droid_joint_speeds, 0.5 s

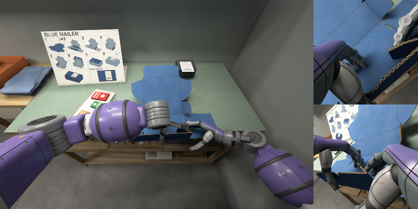R joints 17 42 -11 101 110 -52 -9, 378 -128 41, -28 87 -40, 95 30 0, 75, tips 15 2 125, 21 93 125, 4 92 125, -12 92 121. L joints 77 22 -80 111 32 -91 76, 410 -24 27, -22 3 -98, -97 11 22, 81, tips 15 1 124, 21 -92 125, 4 -98 124, -12 -90 122. Torso joints 439. Base. Head 0 50. Camera 160 0 518, 64 0 -77, 0 -100 0

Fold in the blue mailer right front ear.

[-0.01, 0.00, 0.01, 0.01, 0.00, 0.00, 0.00, 0.22, 0.000, 0.000, 0.000, 0.001, -0.003, 0.000, 0.000, 0.000, 0.000, 0.000, 0.000, 0.000, 0.00, 0.00, 0.00, 0.00, 0.00, 0.00, 0.00, 0.17, 0.000, 0.000, 0.000, 0.000, 0.000, 0.000, 0.000, 0.000, 0.000, 0.000, 0.000, 0.000, 0.000, 0.000, 0.000, 0.000, 0.00, 0.00]
